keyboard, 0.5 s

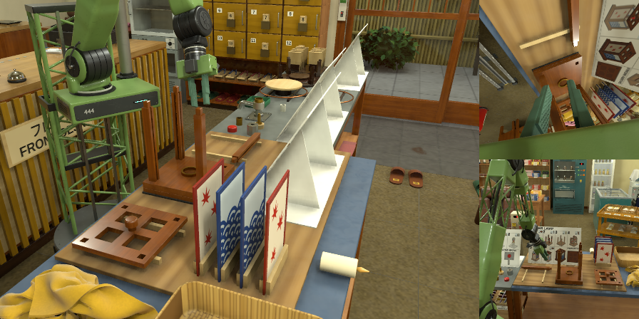R -111 380 1151, 11 89 -45, 91 -27 -31, 29. Base. Camera 566, 0 43 90, 100 -1 0

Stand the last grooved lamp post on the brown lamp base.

> d56 f16 w34 i25 q3 l14
